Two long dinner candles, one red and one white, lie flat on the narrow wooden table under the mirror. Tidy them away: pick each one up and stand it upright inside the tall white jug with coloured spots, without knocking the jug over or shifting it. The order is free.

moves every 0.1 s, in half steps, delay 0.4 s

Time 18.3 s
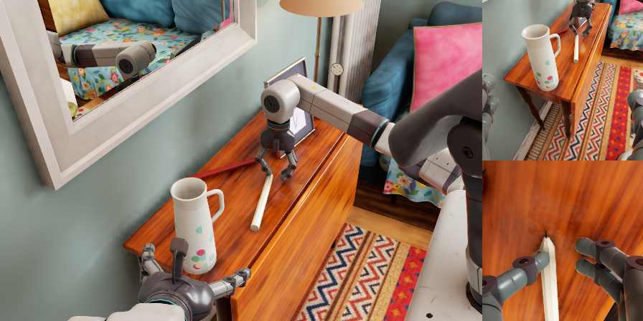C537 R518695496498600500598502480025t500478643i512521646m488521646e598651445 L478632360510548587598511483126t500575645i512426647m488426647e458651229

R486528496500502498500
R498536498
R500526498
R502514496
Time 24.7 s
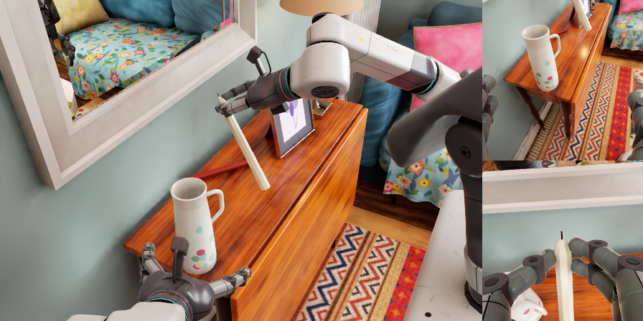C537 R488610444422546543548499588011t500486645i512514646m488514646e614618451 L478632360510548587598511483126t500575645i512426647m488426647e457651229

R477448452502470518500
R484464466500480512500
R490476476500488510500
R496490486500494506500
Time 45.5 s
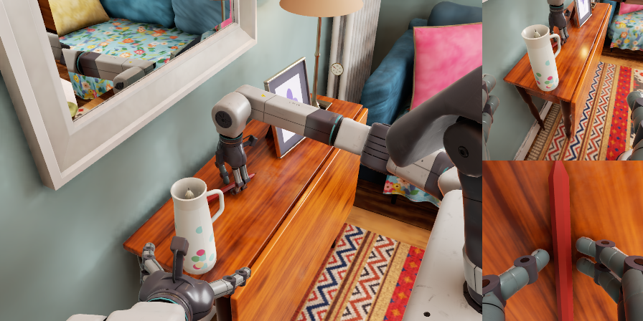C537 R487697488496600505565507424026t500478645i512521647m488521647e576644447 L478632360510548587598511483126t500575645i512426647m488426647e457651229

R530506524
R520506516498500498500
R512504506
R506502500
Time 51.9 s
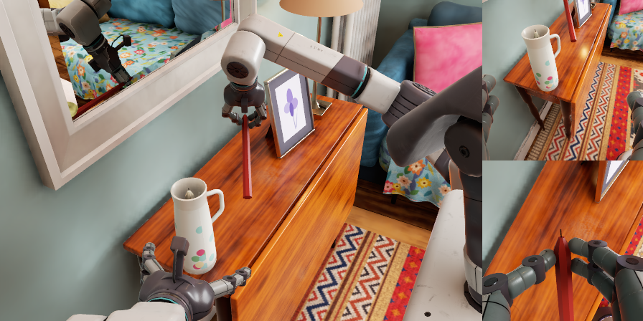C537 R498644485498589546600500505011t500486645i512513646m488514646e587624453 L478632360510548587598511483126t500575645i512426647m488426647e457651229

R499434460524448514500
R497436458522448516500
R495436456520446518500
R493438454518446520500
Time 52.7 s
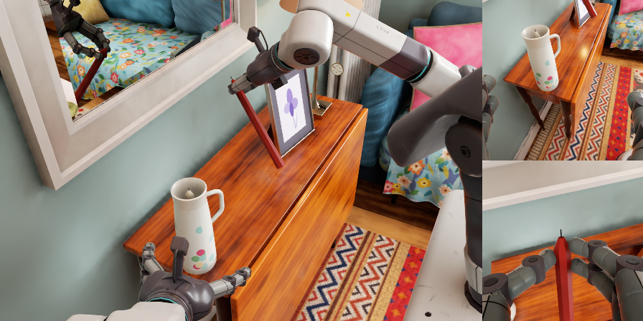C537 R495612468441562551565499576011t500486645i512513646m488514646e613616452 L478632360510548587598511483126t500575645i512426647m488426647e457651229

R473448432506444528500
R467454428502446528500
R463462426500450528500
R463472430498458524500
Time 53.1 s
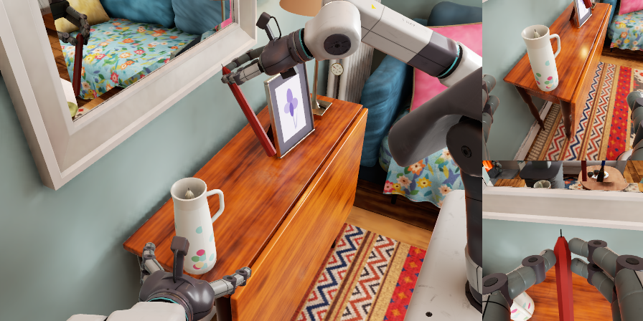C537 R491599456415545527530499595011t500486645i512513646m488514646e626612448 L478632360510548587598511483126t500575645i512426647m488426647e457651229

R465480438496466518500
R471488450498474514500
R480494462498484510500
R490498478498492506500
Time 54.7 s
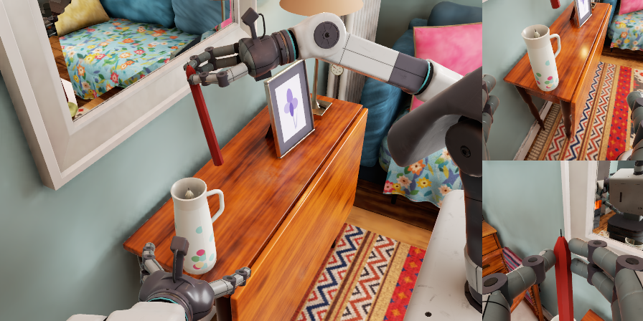C537 R477587429405517475475500597011t500486645i512513646m488514646e617619450 L478632360510548587598511483126t500575645i512426647m488426647e457651229

R472508490496498516500
R472514490496498520500
R482526494496500518500
R492534496496500512500
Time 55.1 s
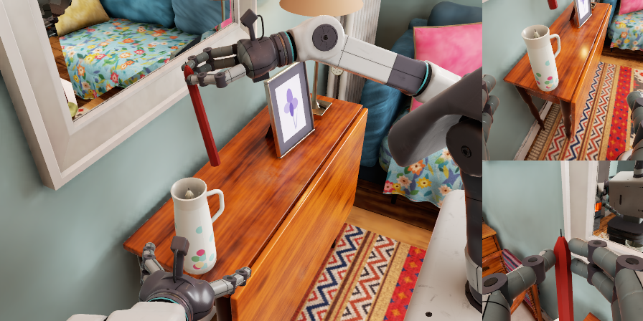C537 R476587428404514475475500597011t500486645i512514646m488514646e617620450 L478632360510548587598511483126t500575645i512426647m488426647e457651229

R498538498
R500536496
R502540496e504512496
R502550498e506516496
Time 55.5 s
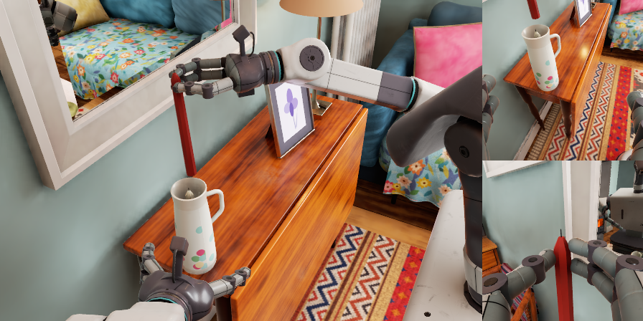C537 R470591427404502474474500597011t500486645i512514646m488514646e613626451 L478632360510548587598511483126t500575645i512426647m488426647e457651229

R502566500
R502582498
R502590498
R502596498
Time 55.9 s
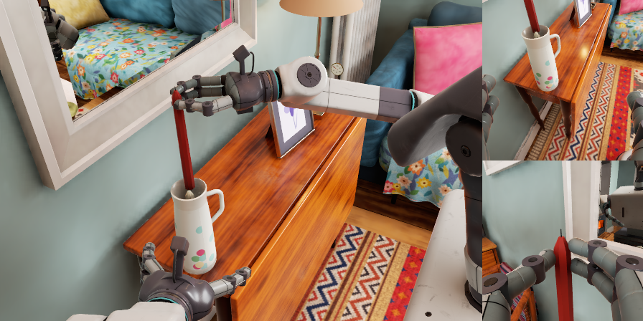C537 R470599427404500474474500596011t500486645i512514646m488514646e615630450 L478632360510548587598511483126t500575645i512426647m488426647e457651229

R502598498
R502592498e497584460
R502580498e491584454
R502566498e491568460
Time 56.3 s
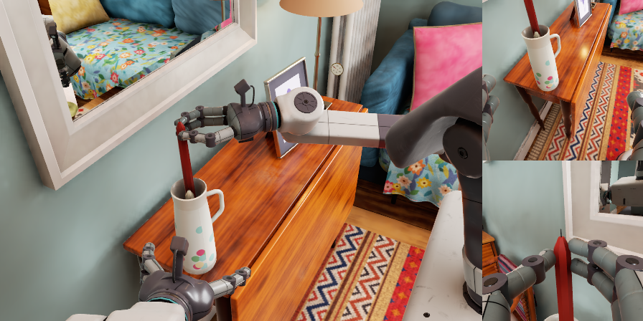C537 R470617427404500474474500596011t500486645i512514646m488514646e617640447 L478632360510548587598511483126t500575645i512426647m488426647e457652229

R502548496e492544472
R500532498e492528482
R502514498e492512492
R502506498
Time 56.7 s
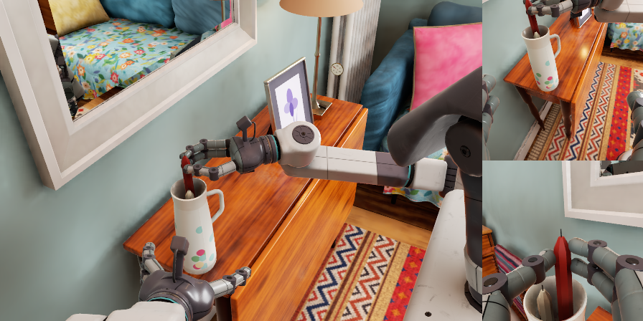C537 R470636427403500474474500597011t500486645i512514646m488514646e618658437 L478632360510548587598511483126t500575645i512426647m488426647e457651229

hold
hold
hold
hold
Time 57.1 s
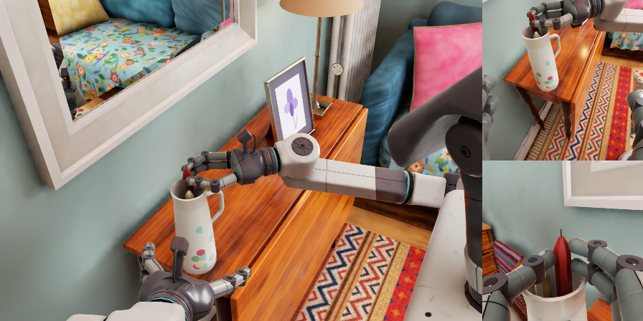C537 R470642427403500474474500597011t500486645i512514646m488514646e617666432 L478632360510548587598511483126t500575645i512426647m488426647e457651229

R502498498
hold
hold
hold
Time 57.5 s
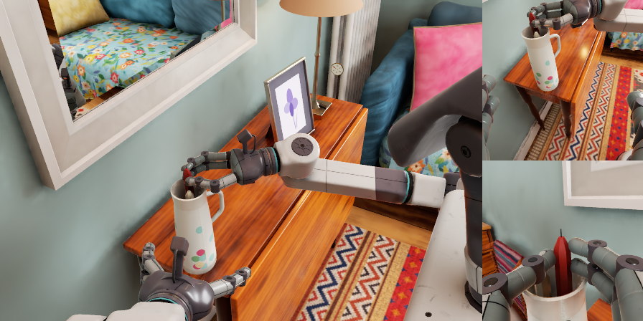C537 R470642427404500474474500596011t500486645i512514646m488514646e617666432 L478632360510548587598511483126t500575645i512426647m488426647e457651229

Rt500511496i500490496m500490496
R502498498t500501500i500499500m500499500
Rt500499500i500501500m500501500
Rt500499499i500502500m500502500
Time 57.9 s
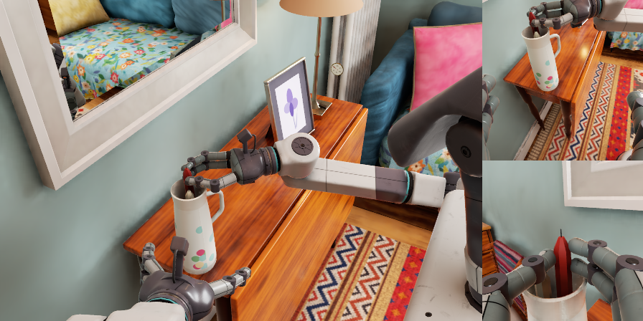C537 R470641427404500474474500596011t500486645i512514646m488514646e617666432 L478632360510548587598511483126t500575645i512426647m488426647e457651229

Rt500499499i500502499m500502499
Rt500498500i500503500m500503500
Rt500493500i500507500m500507500
hold
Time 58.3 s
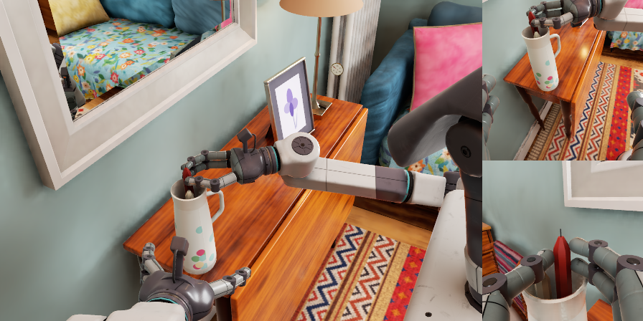C537 R470641427404500474474500596014t500483645i512515647m488515647e617666432 L478632360510548587598511483126t500575645i512426647m488426647e457651229

Rt500495500
hold
hold
hold
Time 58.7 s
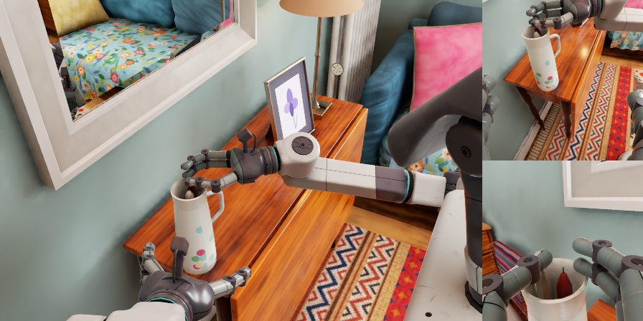C537 R470641427404500474474500596023t500480645i512519646m488520646e617666432 L478632360510548587598511483126t500575645i512426647m488426647e457651229

hold
hold
R510500500
R524496504
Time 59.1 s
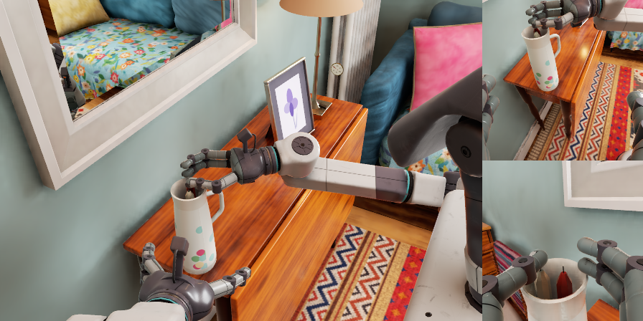C537 R470641427404500474474500596029t500476645i512523647m488523646e617666432 L478632360510548587598511483126t500575645i512426647m488426647e457651229

R544488511504500490500t500493500i500506500m500506500
R564478517508500474500t500488500i500512500m500512500e561400543
R572472517510500462500t500484500i500516500m500516500e567358549
R570470515511500456500i500513500e551352541
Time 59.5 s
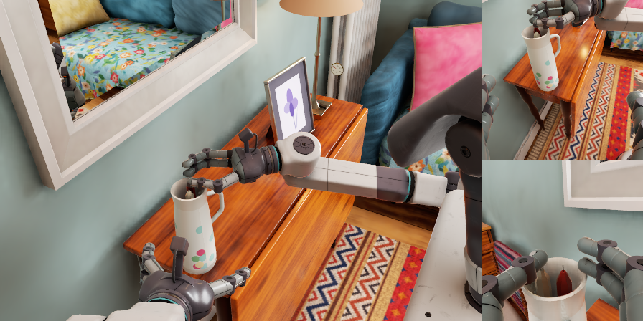C537 R471641427403500474474500597029t500476645i512523647m488523646e618666432 L478632360510548587598511483126t500575645i512426647m488426647e457651229

R564466509513498454500e530390524
R560468509513500454500
R558468513511500458500 L500502498
R554472513508500466500
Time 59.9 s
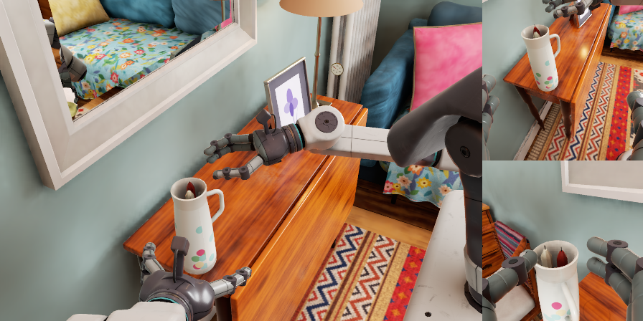C537 R485636431406522475474500597054t500464645i512535647m488535647e631647438 L478632360510548587598511483126t500575645i512426647m488426647e457652229

R546476511506500474500
R532484508504500482500
R520490504504500490500
R510496500
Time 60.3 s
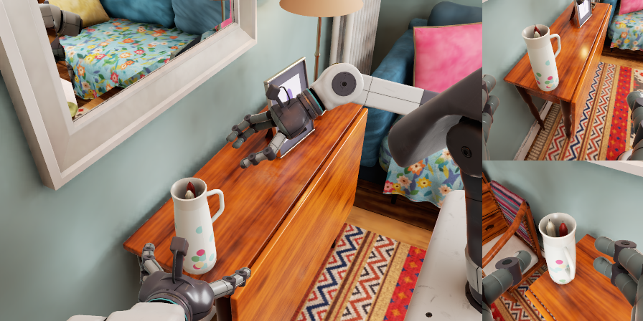C537 R497630434417552478474500597063t500460645i512540647m488539646e635631441 L478632360510548587598511483126t500575645i512426647m488426647e457651229

R504500498500500498500
hold
hold
hold
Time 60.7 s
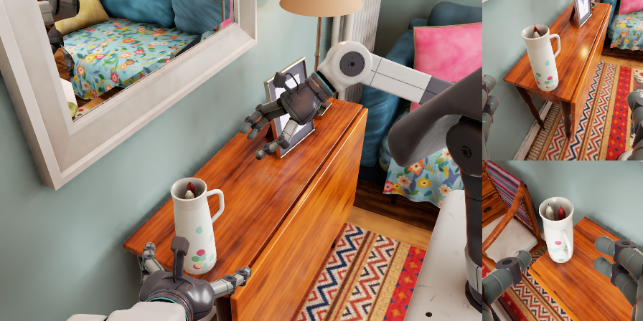C537 R503627436424561480474499597063t500459645i512540647m488539646e635629442 L478632360510548587598511483126t500575645i512426647m488426647e457652229

hold
hold
hold
hold
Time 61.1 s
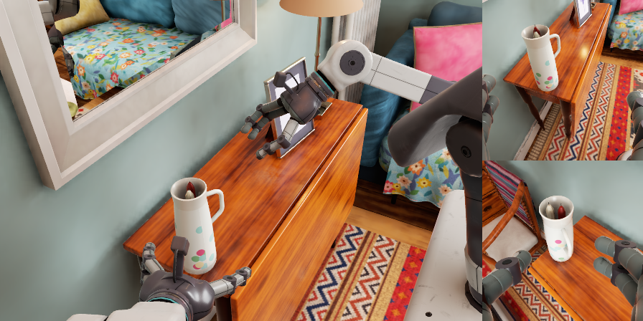C537 R504627436424562480474500597063t500459645i512540647m488539646e635629442 L478632360510548587598511483126t500575645i512426647m488426647e457652229

hold
hold
hold
hold
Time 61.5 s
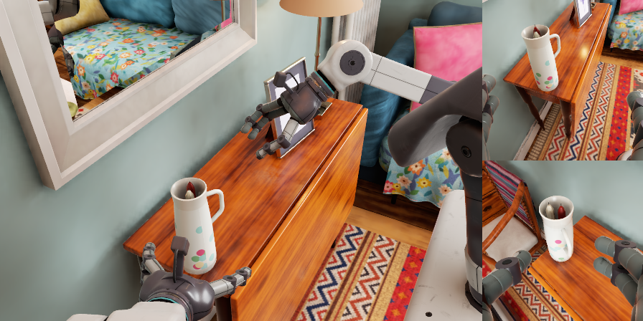C537 R504627436424562480474500597063t500459645i512540647m488539646e635629442 L478632360510548587598511483126t500575645i512426647m488426647e457651229

hold
hold
hold
hold
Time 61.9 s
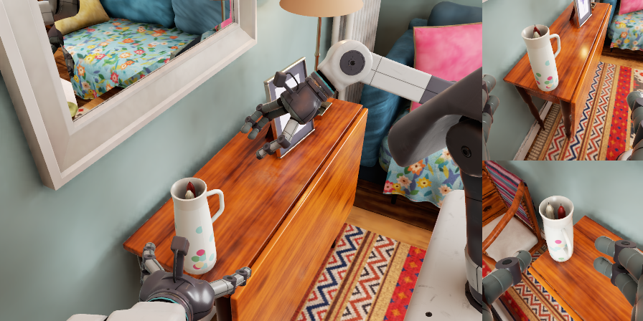C537 R504627436424562480474500597063t500459645i512540647m488539646e635629442 L478632360510548587598511483126t500575645i512426647m488426647e457651229

hold
hold
hold
hold
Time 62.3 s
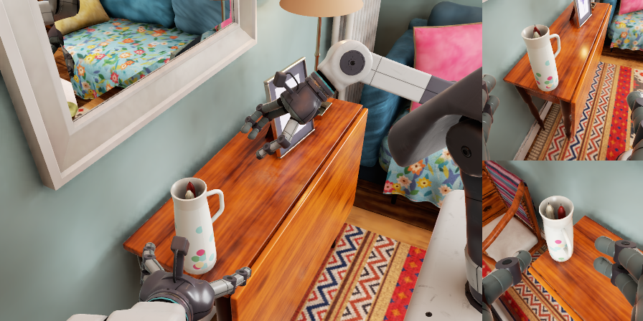C537 R504627436424562480474500597063t500459645i512540647m488539646e635629442 L478632360510548587598511483126t500575645i512426647m488426647e457651229

done
